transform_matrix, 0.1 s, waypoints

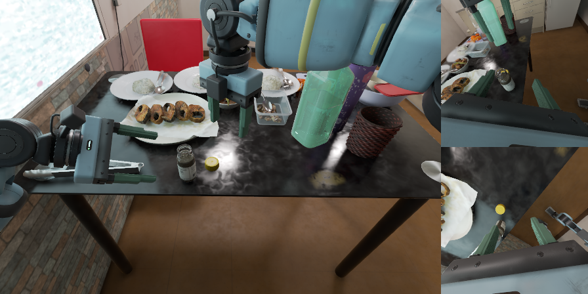R 611 -11 177, 0 -1 -100, -66 -75 1, 68. L 544 146 142, 29 -85 -44, -89 -7 -45, 80. Camera 228 1 462, 73 1 -68, 1 -100 0
right matrix: 0.753 -0.658 0.000 0.611 -0.658 -0.753 -0.008 -0.011 0.005 0.005 -1.000 0.177; gripper: 0.068
left matrix: -0.350 -0.890 0.293 0.544 -0.523 -0.074 -0.849 0.146 0.777 -0.451 -0.440 0.142; gripper: 0.080

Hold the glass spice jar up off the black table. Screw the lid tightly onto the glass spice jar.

right matrix: 0.680 -0.733 0.000 0.632 -0.733 -0.680 -0.008 0.011 0.005 0.005 -1.000 0.155
left matrix: -0.213 -0.879 0.427 0.552 -0.437 -0.306 -0.846 0.139 0.874 -0.366 -0.319 0.125
